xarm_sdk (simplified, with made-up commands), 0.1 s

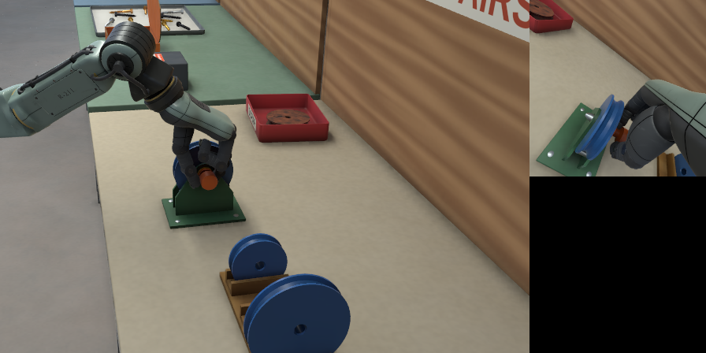R 540 -106 88, -1 1 -100, 98 18 0, 6, tips 11 38 147, 22 73 149, 8 54 76, -14 52 67. Base. Camera 548 -1141 589, 8 90 -43, 100 -7 4
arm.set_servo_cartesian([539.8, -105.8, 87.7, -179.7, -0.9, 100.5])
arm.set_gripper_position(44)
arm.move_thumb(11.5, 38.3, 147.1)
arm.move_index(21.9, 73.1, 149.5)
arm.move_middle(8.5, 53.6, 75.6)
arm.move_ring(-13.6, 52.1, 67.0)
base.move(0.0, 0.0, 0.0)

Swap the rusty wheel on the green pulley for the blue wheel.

arm.set_servo_cartesian([540.8, -105.5, 89.6, -179.9, -0.9, 100.4])
arm.set_gripper_position(62)
arm.move_thumb(12.1, 36.5, 147.2)
arm.move_index(21.8, 74.8, 149.7)
arm.move_middle(8.4, 53.6, 75.6)
arm.move_ring(-13.6, 52.1, 66.9)
